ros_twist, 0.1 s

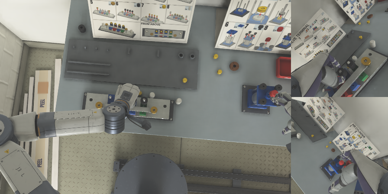R 439 -373 233, 0 0 -100, 95 30 0, 96, tips 15 -12 123, 21 106 124, 4 106 125, -13 107 122, -28 104 102. L 468 134 108, 0 -1 -100, -97 26 0, 14, tips 15 -27 124, 15 -65 126, 7 -45 63, -10 -43 56, -22 -42 51. Camera 325 86 1078, 16 0 -99, 9 -100 1

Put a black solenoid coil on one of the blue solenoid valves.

right_twist: {linear: {x: 0.000, y: 0.000, z: 0.000}, angular: {x: 0.00, y: 0.00, z: 0.00}}
right_gripper: {position: 0.096}
right_thumb: {thumb_x: 0.000, thumb_y: 0.000, thumb_z: 0.000}
right_index: {index_x: 0.000, index_y: 0.000, index_z: 0.000}
right_middle: {middle_x: 0.000, middle_y: 0.000, middle_z: 0.000}
right_ring: {ring_x: 0.000, ring_y: 0.000, ring_z: 0.000}
right_little: {little_x: 0.000, little_y: 0.000, little_z: 0.000}
left_twist: {linear: {x: 0.004, y: -0.002, z: -0.014}, angular: {x: 0.00, y: 0.05, z: 0.00}}
left_gripper: {position: 0.016}
left_thumb: {thumb_x: -0.005, thumb_y: 0.018, thumb_z: 0.001}
left_index: {index_x: 0.000, index_y: -0.019, index_z: 0.002}
left_middle: {middle_x: 0.000, middle_y: 0.000, middle_z: 0.000}
left_ring: {ring_x: 0.000, ring_y: 0.000, ring_z: 0.000}
left_little: {little_x: 0.000, little_y: 0.000, little_z: 0.000}
